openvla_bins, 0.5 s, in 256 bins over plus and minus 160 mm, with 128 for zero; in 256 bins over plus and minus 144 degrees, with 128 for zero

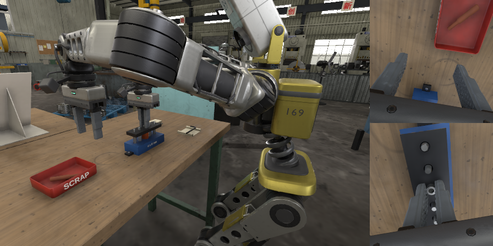R -154 5 718, -2 95 33, -90 -16 41, 12. L -257 22 507, -2 95 32, -85 -18 49, 64. Base. Camera 1181, 2 -95 -32

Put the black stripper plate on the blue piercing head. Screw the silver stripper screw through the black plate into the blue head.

128 127 128 128 127 128 62 128 128 128 128 128 128 148 128 128 128
